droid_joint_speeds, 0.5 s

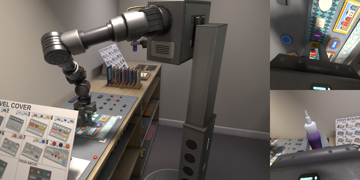R joints 42 72 -71 123 13 -13 -115, 555 -279 1215, 81 57 -14, 57 -82 0, 32. L joints 74 51 -123 104 -47 -20 -112, 384 376 886, 0 0 -100, -94 -34 0, 25. Torso joints 931. Base. Camera -383 982 1467, 54 -75 -38, -81 -59 0

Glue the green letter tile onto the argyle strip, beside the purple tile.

[0.00, 0.00, 0.00, 0.00, 0.01, 0.00, 0.00, 1.00, 0.09, 0.05, 0.02, 0.09, -0.10, 0.02, 0.09, 0.63, 0.000, 0.000, 0.000, 0.000]
